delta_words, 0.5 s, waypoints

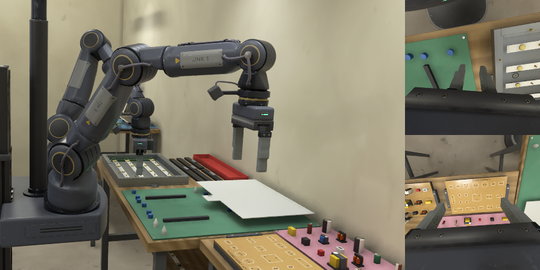R 112 207 1007, 0 100 0, -35 0 94, 110. L -202 395 1636, 0 100 1, -10 -1 99, 28. Base. Camera 465, 1 15 99, 100 -6 0

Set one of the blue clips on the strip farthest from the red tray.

R tipaway 0 L left 10 down 28 near 56 ccw 14 B500500500
